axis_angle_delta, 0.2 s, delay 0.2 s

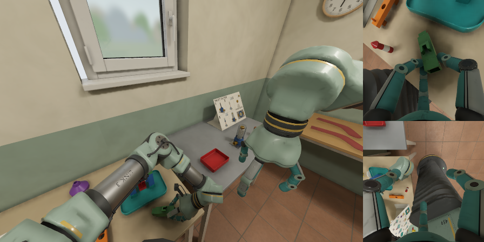R 345 -128 409, 2 1 -100, -95 -31 -2, 104, tips 0 -60 147, 52 30 146, -52 30 147. L 365 116 44, -15 68 -72, 98 21 0, 20, tips 0 40 147, 7 -3 147, -6 -3 148. Base. Head 12 30. Camera 115 17 686, 85 17 -50, 20 -98 0

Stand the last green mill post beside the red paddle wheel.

right position: 0.0 0.0 0.0; rotation: -1.00 -0.06 0.02 0.1; thumb: 0.0 -0.1 0.0; index: 0.0 0.0 0.0; middle: 0.0 0.0 0.0
left position: 0.8 2.5 6.4; rotation: -0.25 0.73 -0.64 21.4; gripper: 2.3; thumb: 0.0 -2.4 -0.8; index: -2.4 1.3 -2.1; middle: 2.7 1.5 -2.2
base: 0.0 0.0 0.0
head: 0.1 0.0
